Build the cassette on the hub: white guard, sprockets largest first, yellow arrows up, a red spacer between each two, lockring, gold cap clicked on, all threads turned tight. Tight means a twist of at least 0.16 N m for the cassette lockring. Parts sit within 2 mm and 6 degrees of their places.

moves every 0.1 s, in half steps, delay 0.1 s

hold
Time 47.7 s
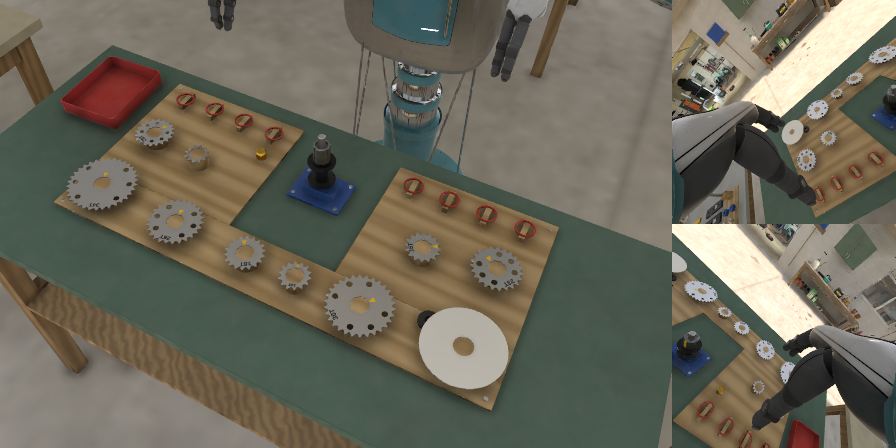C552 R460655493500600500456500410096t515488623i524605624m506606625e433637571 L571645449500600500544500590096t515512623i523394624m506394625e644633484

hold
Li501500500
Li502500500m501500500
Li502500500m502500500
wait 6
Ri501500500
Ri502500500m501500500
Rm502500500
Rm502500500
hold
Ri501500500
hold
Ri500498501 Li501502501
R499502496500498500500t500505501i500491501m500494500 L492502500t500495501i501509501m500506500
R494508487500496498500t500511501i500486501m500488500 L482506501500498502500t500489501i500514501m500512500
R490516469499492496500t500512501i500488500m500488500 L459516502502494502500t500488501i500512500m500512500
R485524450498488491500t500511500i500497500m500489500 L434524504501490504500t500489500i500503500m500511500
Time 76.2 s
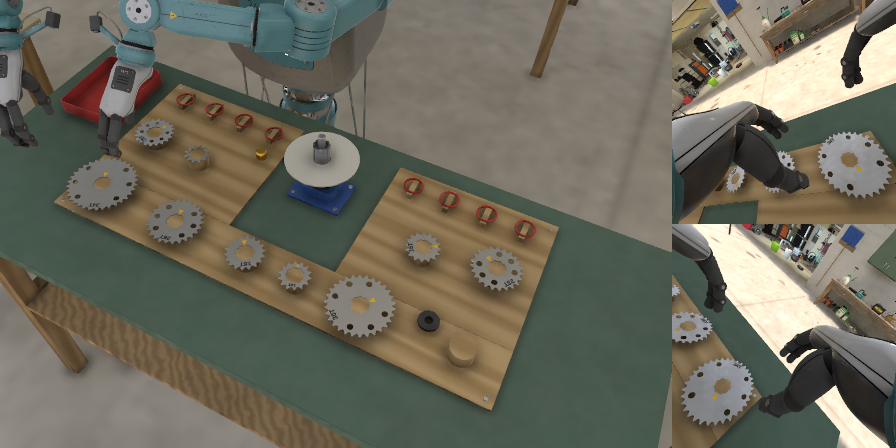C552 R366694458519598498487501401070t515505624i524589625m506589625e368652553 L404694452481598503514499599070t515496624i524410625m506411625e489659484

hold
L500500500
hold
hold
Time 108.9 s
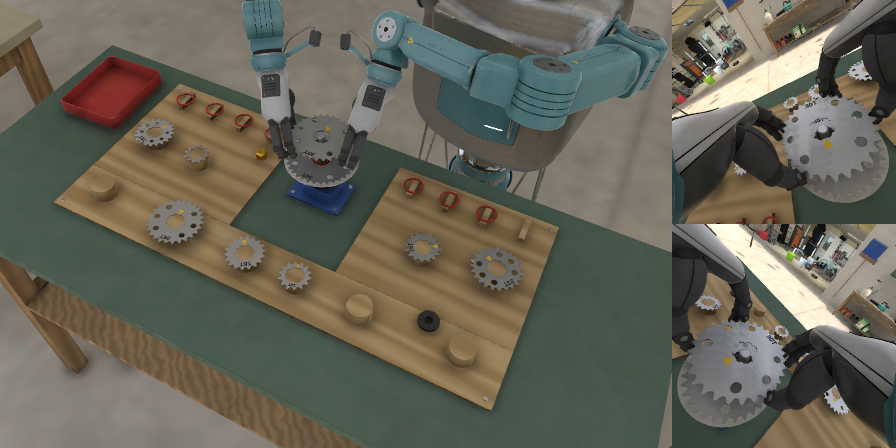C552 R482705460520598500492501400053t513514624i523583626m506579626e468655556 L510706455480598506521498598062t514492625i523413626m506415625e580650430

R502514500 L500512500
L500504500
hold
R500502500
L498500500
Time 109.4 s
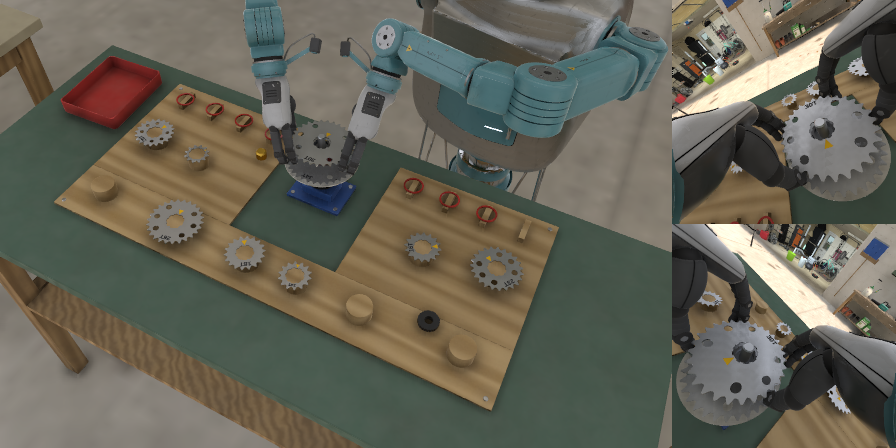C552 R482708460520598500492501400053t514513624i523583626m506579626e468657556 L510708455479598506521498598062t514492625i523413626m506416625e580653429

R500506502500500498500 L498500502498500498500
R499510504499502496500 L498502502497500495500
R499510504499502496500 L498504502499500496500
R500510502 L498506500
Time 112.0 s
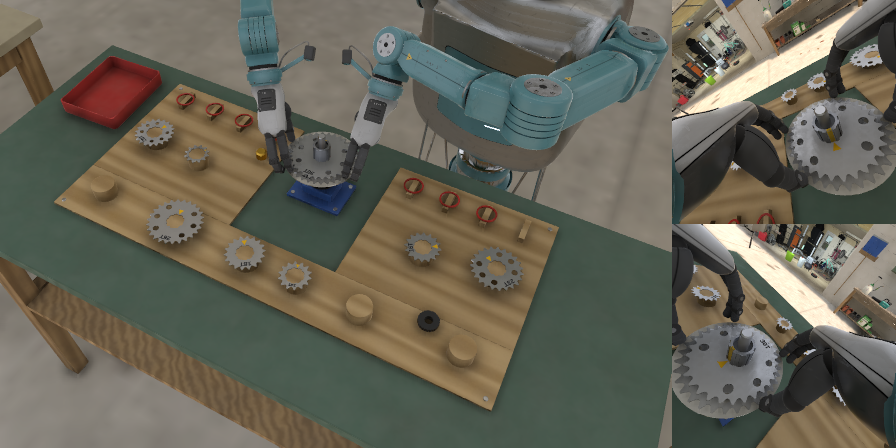C552 R480713460522597499491501400069t515505624i524588626m506589626e468659557 L512712455482598506521498598067t515494625i523412626m506412625e579658428

R500466500 L500460500t500498500i501502500m500503501
R498436502 L507432497500502500500t500496500i501504500m500505501e510458500
R497418507502502502500 L515416495498506500500m500505500e523434496
R487426528502508509500 L544432484498516500500t500496500i500504500m500505500e548438473
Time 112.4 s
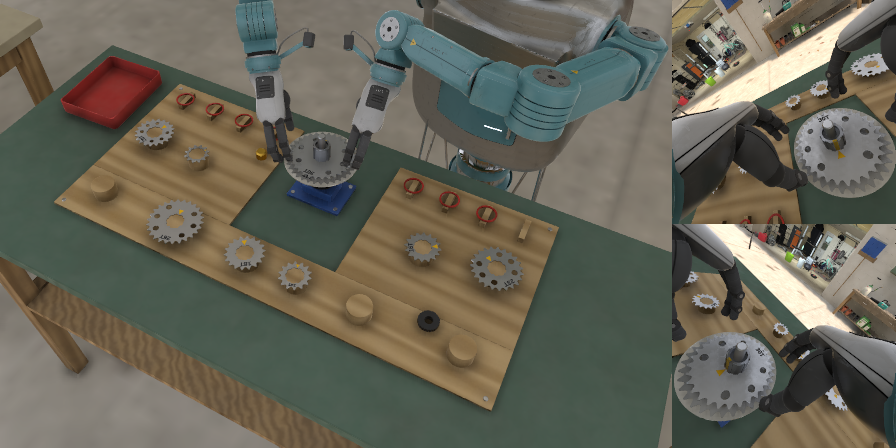C552 R479701461522598499490501400068t515505624i524588626m506589626e468656558 L513699455482598505523499597060t515491625i524415626m506416626e582650428

R476450552503516517500 L574460473496528497500t500497500i500504500e576464441
R466476573504524523500 L599482460496536497500t500496500i500504500e600488423
R462490582503526525500 L614494457496542497500t501500500i500501500e623498420
R469498567504520521500 L623500454494544497500t500498500i500501500m500502500e643510423
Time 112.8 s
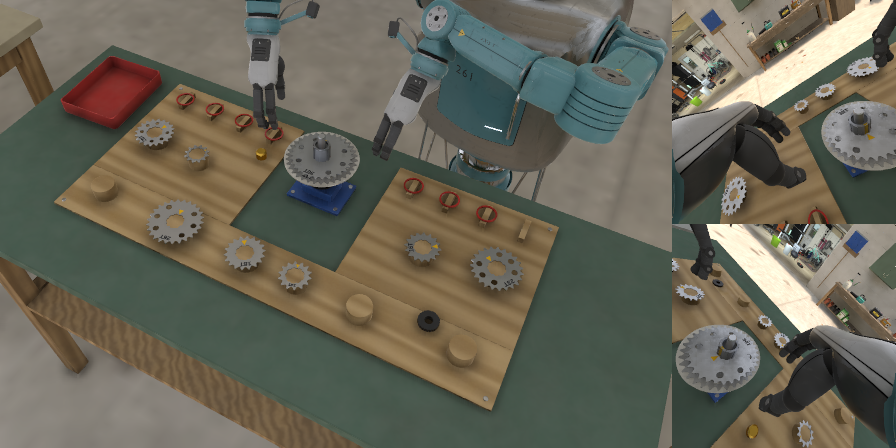C552 R473694473509600499477501403068t515505624i524588626m506589626e470654567 L530694448484598507542501591054t515488625i524419626m506420626e596645418

R480500543504514513500 L623500452494544497500t500501500m500501500e655526436
R490502520503506507500 L623502452495544495500t500498500i500502500m500501500e671538449
L621504452495546495500i500501500m500499500
L588502464497534495500
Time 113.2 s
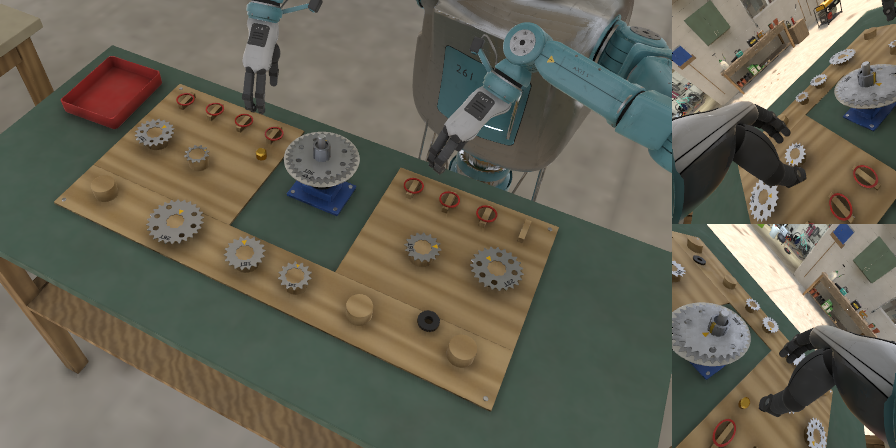C552 R469694481500600500469500405068t515505624i524588626m506589626e472656577 L559694437488599507573504569051t515487625i524420626m506421626e639652403

L540500483
L507500497500504498500
hold
hold
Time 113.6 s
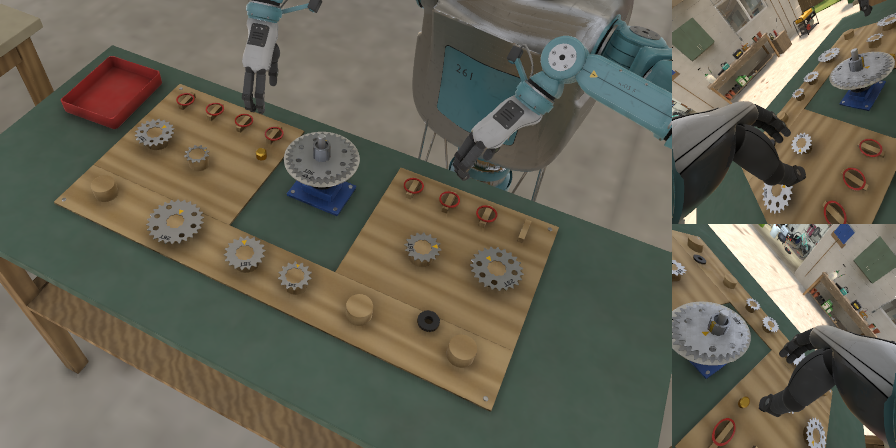C552 R468694481500600500469500405068t515505624i524588626m506589626e472656576 L564694435490599507577504563051t515486625i524420626m506420626e648654403

hold
R484500507 L493508505500508500500
R464500518 L487518514498518500500
R437500533 L479532526496536497500
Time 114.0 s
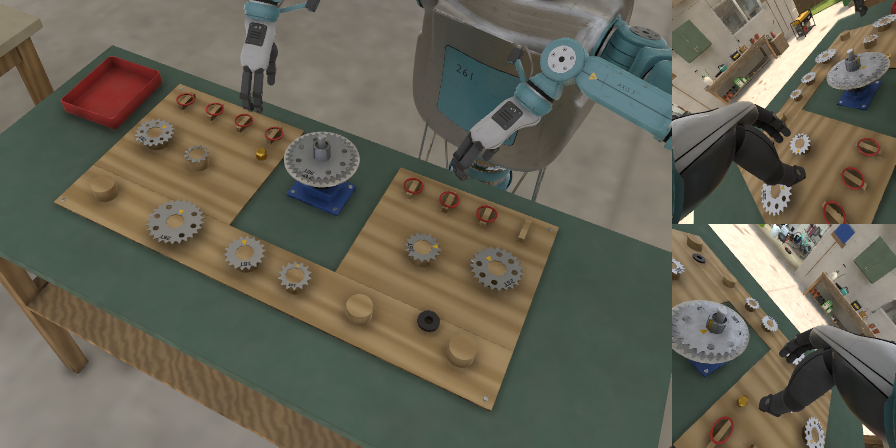C552 R466694482500600500469500405068t515505624i524588626m506589626e472657577 L564695436490599507580504560051t515486625i524420626m506420626e647655403

R410500544 L471542537494550497500
R397500550 L463550542494558499500
R402500546502502500500 L463554546494560499500
R426500535 L463554546494562499500e462528495
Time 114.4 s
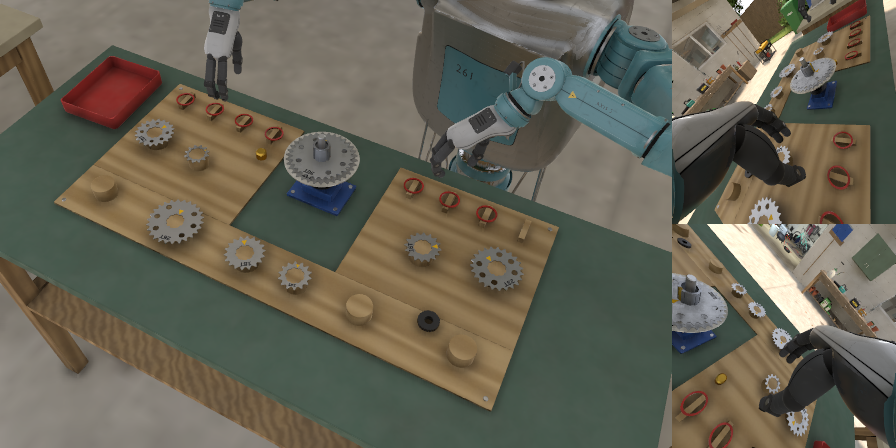C552 R445694492500600500469500405068t515505624i524588626m506589626e474661582 L556706445495600506598503521051t515486625i524420626m506420626e640662401

R453500524 L463554546494562499500e458524496
R477500512 L463554546496562499500e453526499
L463556544496560499500
L468564541494556499500
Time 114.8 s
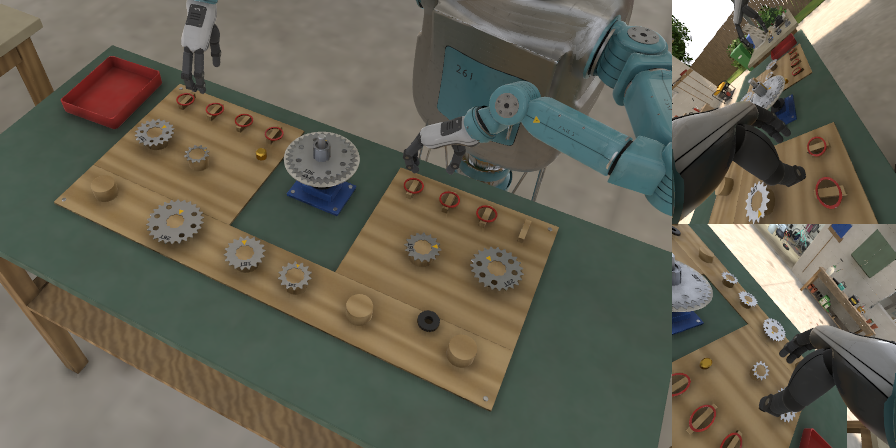C552 R439694496500600500469501405068t515505624i524588626m506589626e474661582 L549716454498600504598502481051t515486625i524420626m506420626e632666401

L473572534496546499500
R500500500 L484564521498528502500
L494548509498512502500
L500524502
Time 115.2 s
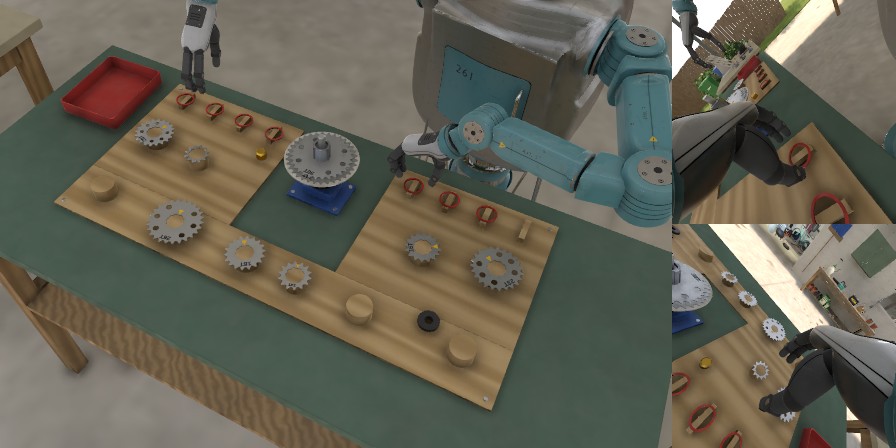C552 R439694496500600501469501405068t515505624i524588626m506589626e474661582 L545730460499600501589501454051t515486625i524420626m506420626e623674402

L500508500
hold
hold
L500502500
L498508500
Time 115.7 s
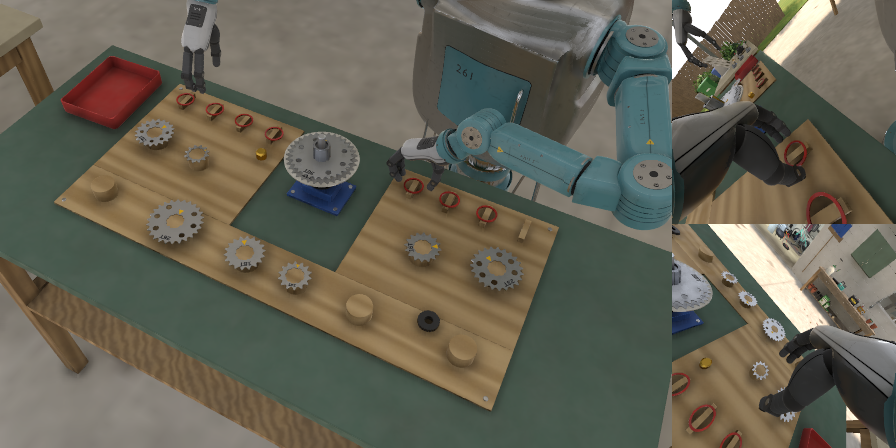C552 R439694496500600501469501405068t515505624i524588626m506589626e474661582 L545732460499600501589501454051t515486625i524420626m506420626e622676403

L498514500
L500516500
L500514500
L500510502
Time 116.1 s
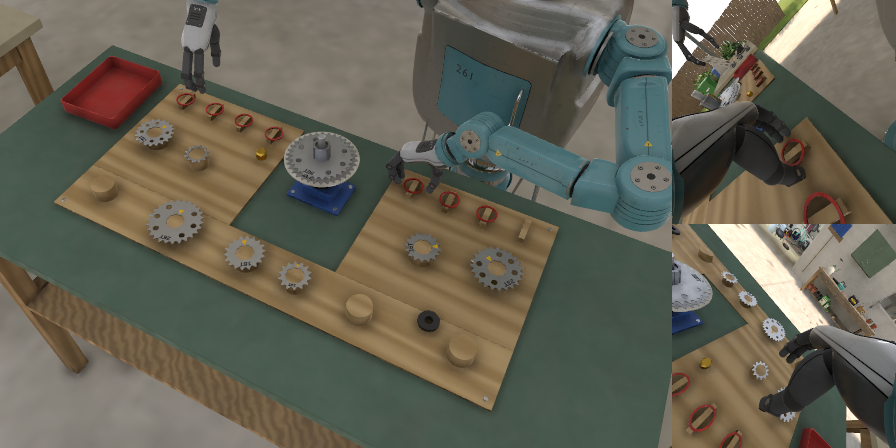C552 R439694496500600501468501405068t515505624i524588626m506589626e474661582 L544734460499600501589501454051t515486625i524420626m506420626e622677403

L500506502502502500500
L500502500
L500500498500500500500
Lt500497500i500503500m500503500
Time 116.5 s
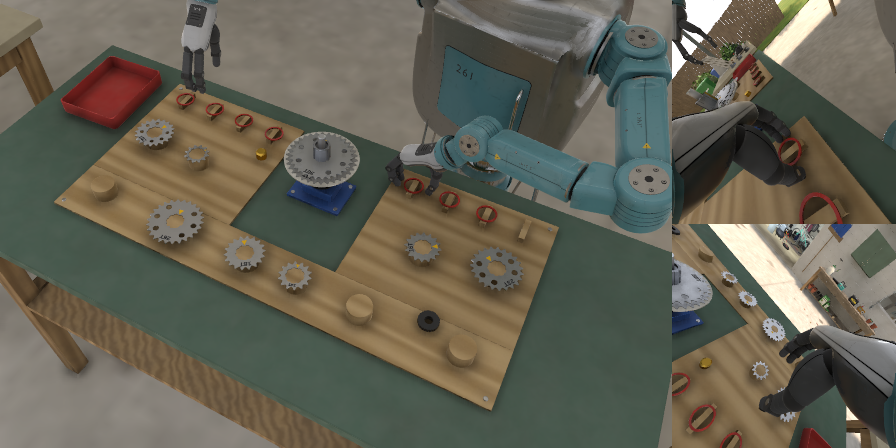C552 R439694496500600501468501405068t515505624i524588626m506589626e474661582 L544736460499600501588501453051t515486625i524420626m506420626e622679403

Lt500492500i500509500m500509500
Lt500498500i500501500m500501500
Lt500497499i500501499m500501499
Lt500497500i500505500m500505500
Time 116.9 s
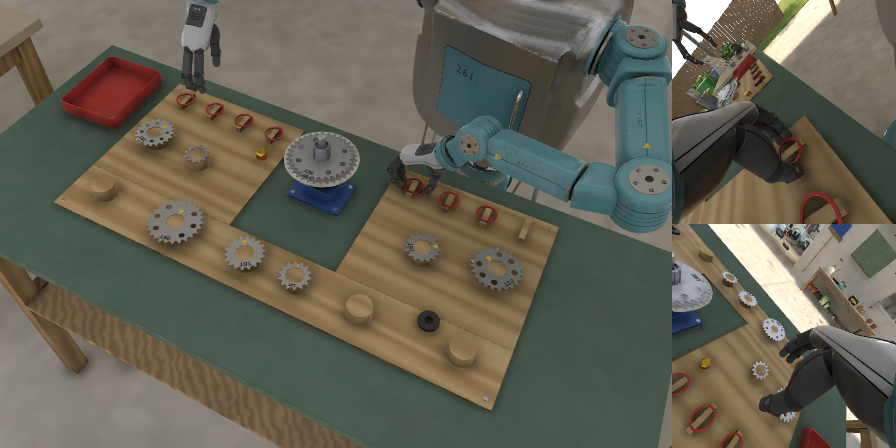C552 R439694496500600501468501405068t515505624i524588626m506589626e474661582 L544736460499600501588501453041t515482625i524426626m506425626e622678403

Lt500496500i500505500m500505500
Lt500496500i500505500m500505500
Lt500497499i499500499m500500499
hold
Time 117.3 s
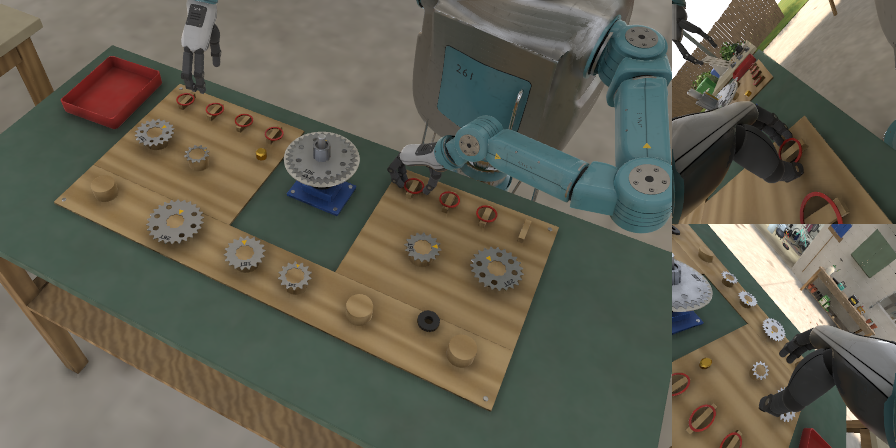C552 R439694496500600501468501405068t515505624i524588626m506589626e474661582 L544736460499600501588501453038t515481625i524428626m506428626e622678403

hold
L500498500t500498500i500501500
L500490500
L500476500
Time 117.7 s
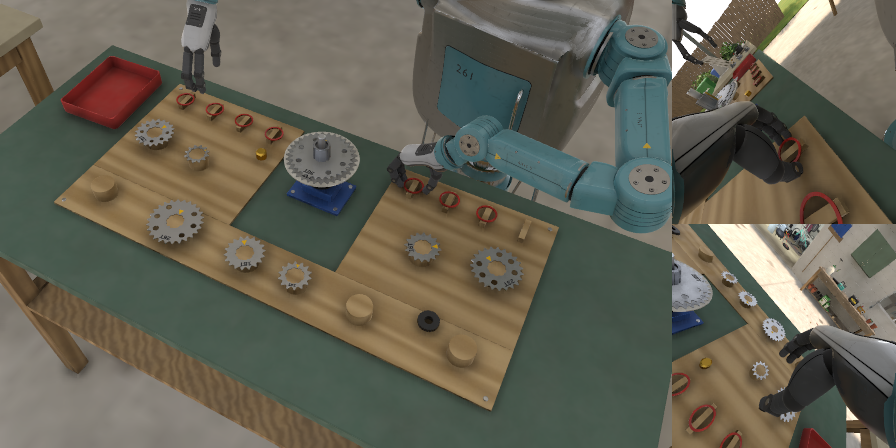C552 R439694496500600501468501405068t515505624i524588626m506589626e474661582 L544736460499600501588501453039t515480624i524427625m506427625e622678403

L500460500e499468496
L500450500
L500454500
L500466500
